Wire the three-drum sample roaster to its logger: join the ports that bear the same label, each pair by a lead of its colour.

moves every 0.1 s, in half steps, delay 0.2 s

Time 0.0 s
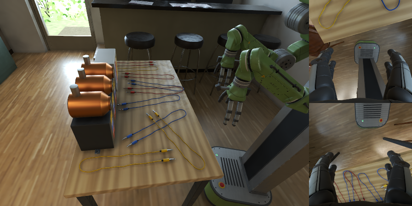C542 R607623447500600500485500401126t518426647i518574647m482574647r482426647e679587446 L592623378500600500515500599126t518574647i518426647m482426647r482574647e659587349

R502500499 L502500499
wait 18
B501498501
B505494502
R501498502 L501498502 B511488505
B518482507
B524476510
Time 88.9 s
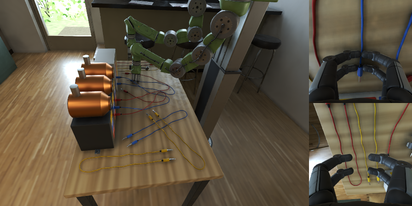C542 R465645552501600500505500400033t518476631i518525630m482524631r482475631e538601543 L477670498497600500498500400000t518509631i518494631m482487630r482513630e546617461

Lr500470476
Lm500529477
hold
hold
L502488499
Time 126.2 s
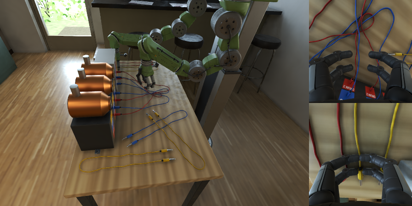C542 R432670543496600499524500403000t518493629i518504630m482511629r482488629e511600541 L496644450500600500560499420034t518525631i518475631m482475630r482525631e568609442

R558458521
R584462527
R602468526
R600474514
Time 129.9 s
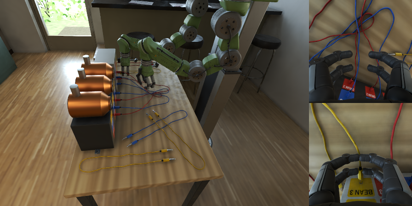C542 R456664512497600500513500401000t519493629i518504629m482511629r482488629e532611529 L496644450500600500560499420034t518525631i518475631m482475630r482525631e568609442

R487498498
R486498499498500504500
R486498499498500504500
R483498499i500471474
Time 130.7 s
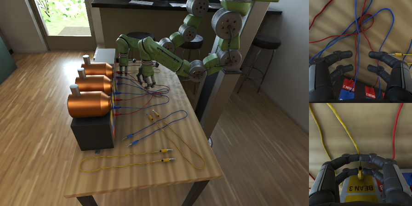C542 R451664511494600499512500401000t519493629i518504629m482511629r482488629e530611529 L497644450500600500560499420034t518525631i518475631m482475630r482525631e568609442

R479498497
R476498497
R473498497500498500500
R468498496
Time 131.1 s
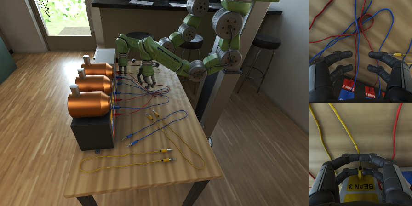C542 R451664511494600499512500401000t519493629i518503629m482511629r482488629e528610528 L497644450500600499560500420034t518525631i518475631m482475630r482525631e568609442

R465498496
R493504498500500500500r500529478
hold
hold
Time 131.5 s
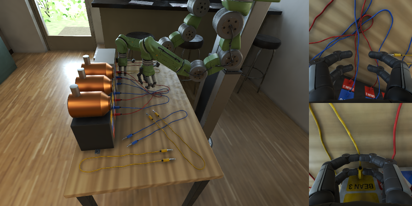C542 R450664511493600499512500401000t519493629i518503629m482511629r482488629e528610528 L497644450500600499560500420034t518525631i518475631m482475630r482525631e568609442

Ri500471473
Rm500471478
hold
hold
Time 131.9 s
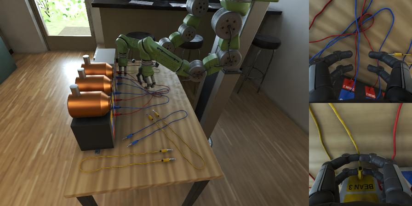C542 R450664511494600499512500401000t519493630i518504630m482511628r482488628e529610529 L497644450500600499560500420034t518525631i518475631m482475630r482525631e567609442

R497504500
R504504499
R507504499
Rt499520484
hold
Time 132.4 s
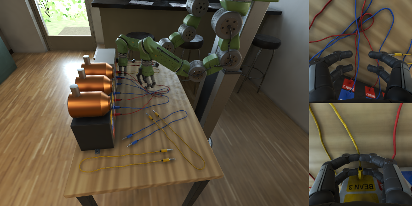C542 R451664511493600499512500401000t519493630i518504630m482511628r482488628e529611529 L496644450500600500560499420034t518525631i518475631m482475630r482525631e568609442

hold
Rt499520483
Ri500470472r500530478
hold
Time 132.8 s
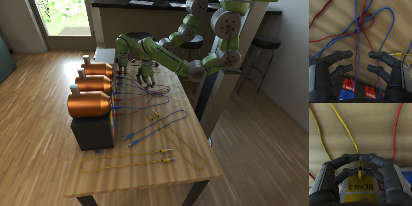C542 R451664511494600499512500401000t519493630i518504630m482511628r482488628e529611529 L496644450500600500560499420034t518525631i518475631m482475630r482525631e568609442

R504504499t500516486i500475478m500475482r500525483
Rt500502495i500494492m500491494r500509494
R503504500t500487500i500515499m500509501r500492501
Rt499483502i500521501m500514502r500487502
R508498501t499482503i500523502m500516503r500486503
R514484501t500491502i500513502m500510502r500490502
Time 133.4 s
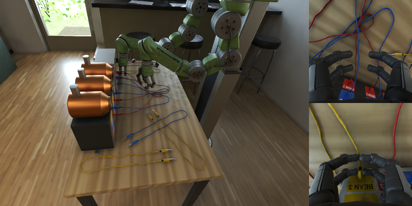C542 R451664511494600499512500401006t519487629i518509628m482514628r482486628e529610529 L496644450500600500560499420034t518525631i518475631m482475630r482525631e568609442

R531468505t500498500i500504501m500503501r500497501
R550456509t500502499i500499500
R550456521500498497500r500501500
R537470537
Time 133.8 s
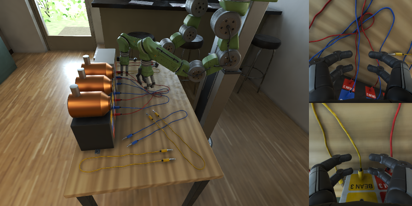C542 R455661512494600499512500401036t518474632i518526631m482525631r482474631e532611529 L496644450500600500560499420034t518525631i518475631m482475630r482525631e568609442

R520484560500498494500
R508492583502496493500
R502496594502494493500
R502494594502496493500
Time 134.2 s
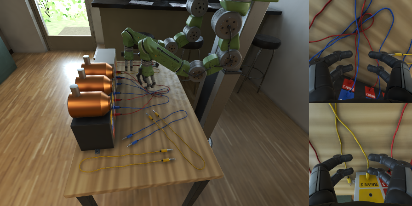C542 R461655524497600499515500401033t518476631i518525631m482525631r482475631e537611534 L496644449500600500560499420034t518525631i518475631m482475630r482525631e568609442

R496498569502496496500
R486504541502498496500
R467514507
R450524482
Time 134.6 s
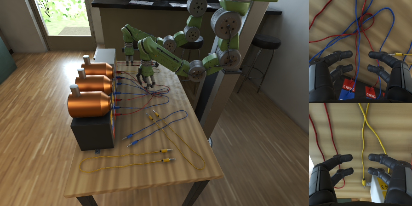C542 R460655538501600499517499402033t518476631i518525631m482525631r482475631e535609539 L496644450500600499560499420034t518525631i518475631m482475630r482525631e568609442

R453528470
R465524469
R482514476
R494506487
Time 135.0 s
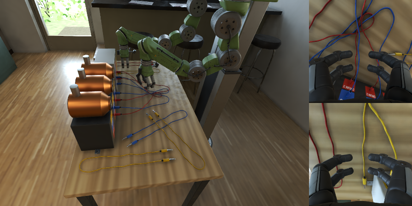C542 R451661534502600500517500401033t518476631i518525631m482525631r482475631e526607537 L496644450500600499560499420034t518525631i518475631m482475630r482525631e568609442

R499502496
hold
hold
hold
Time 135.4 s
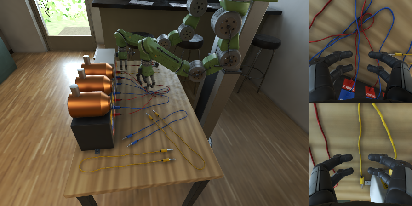C542 R449662533501600500517500402033t518476631i518525631m482525631r482475631e525607536 L496644450500600499560499420034t518525631i518475631m482475630r482525631e568609442

R502506499t500503500i500496500m500496500r500504500
R502514499500500503500t500504500i500495500m500495500r500505500
R500522500t500504500i500495500m500495500r500505500
R500526500t500503500i500495500m500495500r500505500
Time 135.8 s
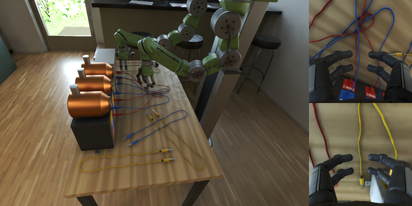C542 R449663532501600500517500401030t518477631i518523631m482523631r482476631e525608536 L496644450500600500560499420034t518525631i518475631m482475630r482525631e568609442

R500530500t500502500i500495500m500495500r500505500
R500526500t500502500i500495500m500495500r500505500
R502518499t500503500i500495500m500495500r500505500
R502508499t500504500i500495500m500495500r500505500
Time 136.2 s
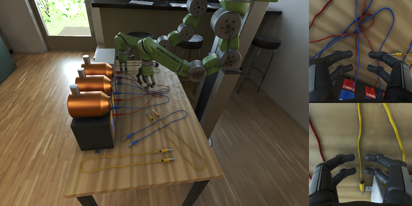C542 R449669532501600500517500402019t518481631i518516631m482516631r482483631e526610536 L496644450500600500560499420034t518525631i518475631m482475630r482525631e568609442

R503502500t500504500i500495500m500495500r500505500
Rt500504500i500495500m500495500r500505500
Rt500504500i500495500m500495500r500505500
Rt500504500i500495500m500495500r500505500
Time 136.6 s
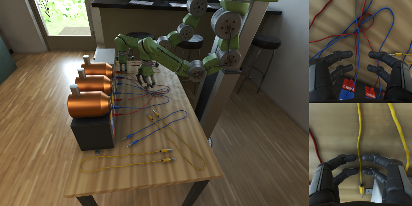C542 R449670532500600500517500402009t518486631i518511631m482511631r482489631e526610536 L496644450500600500560499420034t518525631i518475631m482475630r482525631e568609442

Rt500504500i500495500m500495500r500505500
Rt500504500i500495500m500495500r500505500
R503502500t500504500i500495500m500495500r500505500
Rt500505500i500495500m500494500r500506500
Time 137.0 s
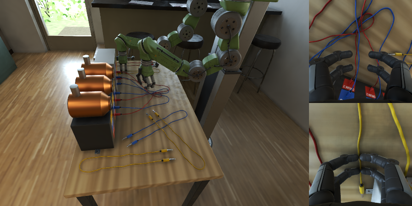C542 R449670532500600500517500402000t518490631i518506631m482507631r482492631e526610536 L496644450500600500560499420034t518525631i518475631m482475630r482525631e568609442

R503504500500498500500t500506499m500499499r500501499
Rt500505496i500492495m500492495r500508495
Rt500514489i500479484m500479484r500521484
Rt500521482i500470472m500470473r500530473
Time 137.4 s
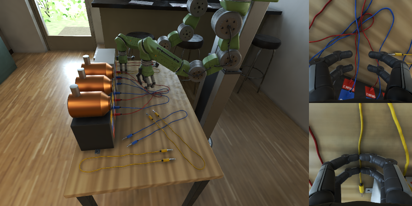C542 R449670532499600500518500402000t518491632i518505632m482507632r482492632e526610536 L496644450500600500560499420034t518525631i518475631m482475630r482525631e568609442

Rt500523480i500468468m500467469r500533469
Ri500468469
Rm500468470r500532470
hold
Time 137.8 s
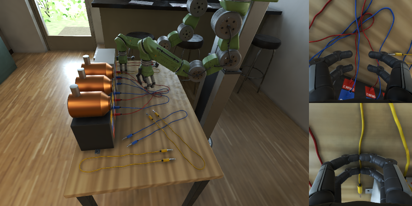C542 R449670532500600500518500402000t518492631i518505631m482506631r482493631e526610536 L496644450500600500560499420034t518525631i518475631m482475630r482525631e568609442

hold
R504494502
R507486505500498500500
R513484515501492502500
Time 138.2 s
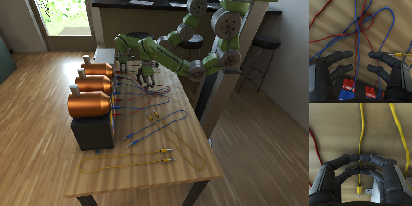C542 R449670532500600500518500402000t518492631i518505631m482506631r482493631e526610536 L496644450500600500560499420034t518525631i518475631m482475630r482525631e568609442

R525490526500486500500
R534494537500482500500
R538498541500478500500
R538500544500476500500
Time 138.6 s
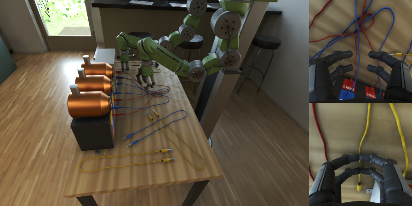C542 R452668536500600500525500403000t518492631i518505631m482506631r482493631e529611537 L496644450500600500560499420034t518525631i518475631m482475630r482525631e568609442

R535502541502476499500
R527506532502482499500
R521510521500488500500
R512510511
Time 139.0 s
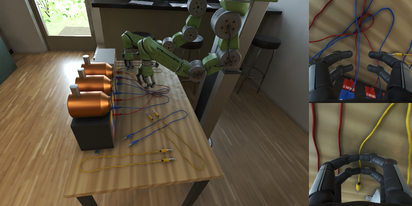C542 R459668545500600500540500409000t518492631i518505631m482506631r482493631e535613540 L496644450500600500560499420034t518525631i518475631m482475630r482525631e568609442

R505508503
R500504500502500499500
hold
hold
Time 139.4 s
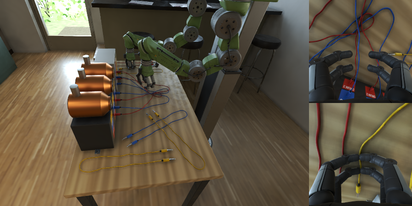C542 R461670547500600500544500410000t518492631i518505631m482506631r482493631e538614541 L496644450500600500560499420034t518525631i518475631m482475630r482525631e568609442

hold
R500500500
hold
hold
hold
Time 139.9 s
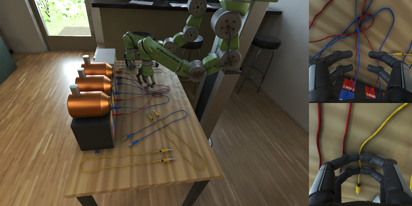C542 R461670547500600500544500410000t518492631i518505631m482506631r482493631e537614541 L496644450500600500560499420034t518525631i518475631m482475630r482525631e568609442

R502498499
hold
hold
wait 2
Rt500520483i500471473m500472474r500529474 L496500490
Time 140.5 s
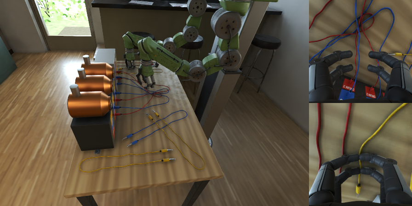C542 R461670547500600500544500410000t518492631i518505631m482506631r482493631e537614541 L496644450500600499560499420034t518525631i518475631m482475630r482525631e568609442

Rt500507492i500488488m500488488r500513488 L488500476
Rt500490498i500511498m500510498r500491498e497502500 L475498453e479484491
Rt500484500i500520499m500518499r500482499e497504500 L467498431e474474485
Rt501482503i500523501m500520501r500480501e497504500 L468500408e476472478
Rt500490503i500514502m500514502r500486502 L479500394
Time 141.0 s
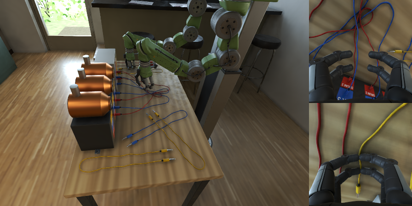C542 R461670547500600500544500410003t518488629i518507628m482509629r482491629e537614541 L492644443501600500560499420034t518525631i518475631m482475630r482525631e564606441

Rt500497501m500505501r500495501 L497500386
R503498500 L511498385
R504490502i500499500m500499500r500501500 L525500388
R506478500t500501499 L534500389
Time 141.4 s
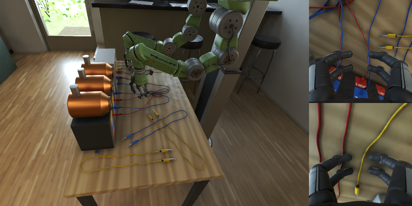C542 R460670547500600500544500410034t518475632i518525631m482525631r482474631e537614541 L489644424501600500560500420034t518524631i518475631m482475630r482525631e561604436

R504456502498502501500 L543500391
R501440504498504501500 L549498394
R496440511498510504500 L554498400
R492450515498516504500 L555500410
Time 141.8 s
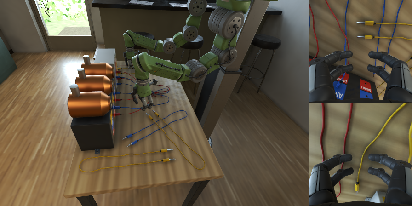C542 R461666547500600500543500410033t518475631i518525631m482525631r482475631e538614541 L495645401500600500560500420034t518525631i518475631m482475630r482525631e563603431

R484468509498516504500 L546500431
R475488498498510501500 L533498456
R459512483 L519498476
R447524472 L511500488
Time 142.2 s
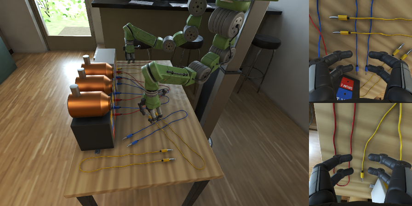C542 R459655549497600499535500406033t518475631i518524631m482525631r482475631e536611542 L505645383500600500560500420034t518525631i518475631m482475630r482525631e565602426

R455526470 L505500496500500500500
R471522475
R487514482
R495506491
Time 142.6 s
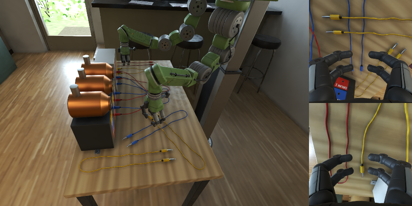C542 R449660544498600499533500406033t518475631i518524631m482525631r482475631e526609541 L507645379500600500560500420034t518525631i518475631m482475630r482525631e566602425

hold
R502500499
hold
hold
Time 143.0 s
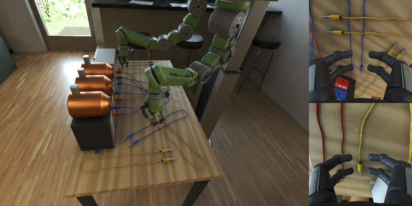C542 R447661542497600499533500406033t518475631i518524631m482525631r482475631e526609540 L508645379500600500560500420034t518524631i518475631m482475630r482525631e566602425

hold
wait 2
L501498502
hold
hold
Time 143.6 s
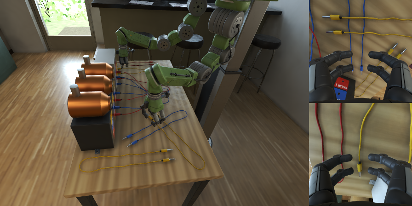C542 R447661542497600499533500406033t518475631i518524631m482525631r482475631e526609540 L507645379500600500560500420034t518525631i518475631m482475630r482525631e566602425

hold
R498506501t500504500i500495500m500495500r500505500e494514500
R493514501e492512499
R490524501t500504500i500495500m500495500r500505500
R490524501t500503500i500495500m500495500r500505500
R496532501i500495500m500495500r500505500
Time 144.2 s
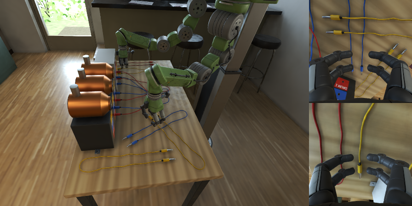C542 R446664542497600499533500406026t518479631i518521631m482521631r482479631e525611540 L507645379500600500560500420034t518525631i518475631m482475630r482525631e566603425

R497526500500498503500t500503500i500495500m500495500r500505500
R500518500t500503500i500495500m500495500r500505500
R503510500t500504500i500495500m500495500r500505500
Rt500504500i500495500m500495500r500505500
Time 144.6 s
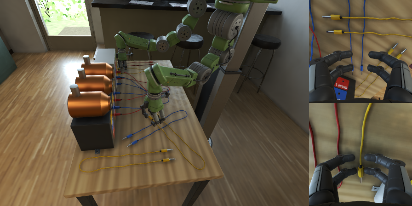C542 R445669542497600499534500406017t518482631i518515631m482515631r482484631e524611540 L507645379500600500560500420034t518525631i518475631m482475630r482525631e566603425

Rt500504500i500495500m500500499r500500499 L501500502
Rt500504500i500495500m500500499r500500499
Rt500504500i500495500
Rt500504500i500495500
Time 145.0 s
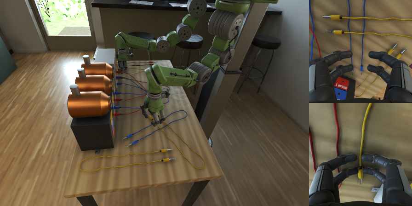C542 R445670542496600499534500406005t518487630i518509630m482514631r482486631e524612540 L507645379500600500560500420034t518524631i518475631m482475630r482525631e566603425

Rt500504500i500495500
Rt500504500i500495500
Rt500504500i500495500
Rt500503497i500494496m500494497r500506497
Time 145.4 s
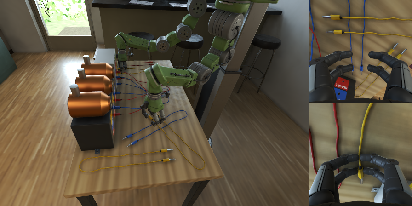C542 R445670542496600499534500406000t518490631i518506631m482514631r482486631e524611540 L507645379500600500560500420034t518525631i518475631m482475630r482525631e566603425

Rt500512491i500481486m500481488r500519488
Rt500519484i500472474m500471478r500529478
Rt500521483i500470472m500470476r500530475
Rr500530477
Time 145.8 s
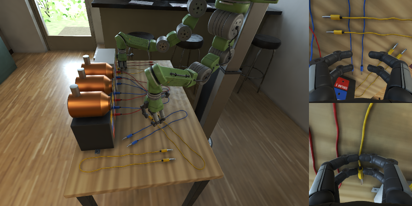C542 R445670542496600499534500406000t518492629i518504630m482511629r482488629e524612540 L507645379500600500560500420034t518525631i518475631m482475630r482525631e566603425

Rt501518486i500473475
hold
hold
hold
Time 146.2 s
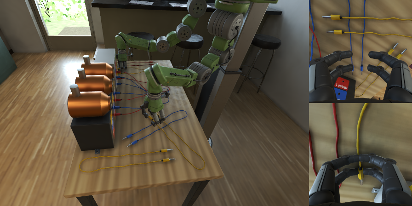C542 R445670542496600499534500406000t518494628i518502629m482511629r482489629e524612540 L507645379500600500560500420034t518525631i518475631m482475630r482525631e566603425

R501498502t500520484i500471473
R504490505m500470477
R511476509
R528460518r500530477
R546450523
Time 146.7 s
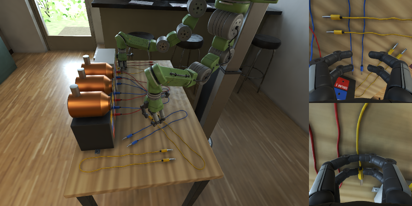C542 R445669542496600499534500406000t518493630i518503630m482511629r482489629e525612540 L507645379500600500560500420034t518525631i518475631m482475630r482525631e566603425

R560450517500502500500
R561452503
R552450474500504497500
R541442443500504497500
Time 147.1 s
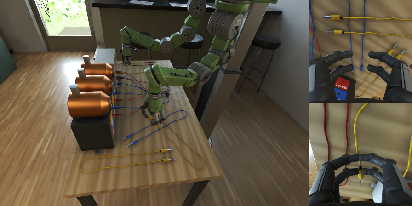C542 R456658546495600499533501406000t518493630i518503630m482511629r482489629e534613541 L507645379500600500560500420034t518525631i518475631m482475630r482525631e566603425

R529436420500504497500
R522438407499506498500
R520446398499506498500
R522456394499506498500
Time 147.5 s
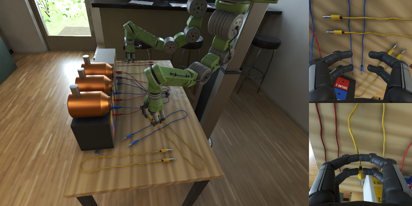C542 R462648534496600499531501405000t518493630i518503630m482511629r482489629e537612538 L507645379500600500560500420034t518525631i518475631m482475630r482525631e566603425

R522468391499506498500
R522476388499506498500
R521486387499506498500
R521492387500506500500
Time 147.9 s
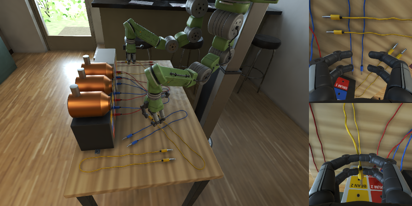C542 R466640512496600499526500403000t518493630i518503630m482511629r482489629e538607531 L507645379500600500560500420034t518524631i518475631m482475630r482525631e566603425

R521498387500506500500
R522498388497506500500
R522498388497506500500
R522496388497506500500
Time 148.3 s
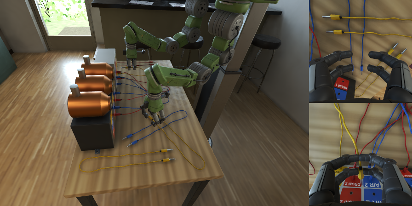C542 R470639488496600500522501402000t518493630i518503630m482511629r482489629e536606521 L507645379500600500560500420034t518524631i518475631m482475630r482525631e566603425

R522494388
R522494388498504501500
R522492388498506501500
R521492390497506500500
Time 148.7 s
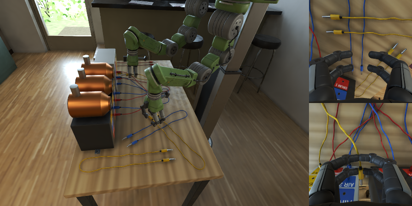C542 R475638461497600500518501402000t518493630i518503630m482511629r482489629e533605506 L507645379500600500560500420034t518525631i518475631m482475630r482525631e566603425

R510492399497506500500
R499494411
R485498439498504501500
R474502470
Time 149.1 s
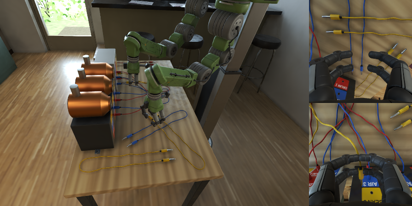C542 R478637442497600500514501401000t518493630i518503630m482511629r482489629e530601496 L507645379500600500560500420034t518524631i518475631m482475630r482525631e566603425

R477502491
R486500502
hold
hold
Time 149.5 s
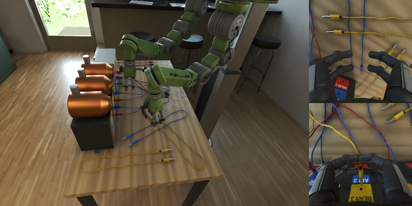C542 R473638435497600500513501401000t518493630i518503630m482511629r482489629e526596489 L507645379500600500560500420034t518525631i518475631m482475630r482525631e566603425

hold
hold
R500498503
R500500506
Re500470506
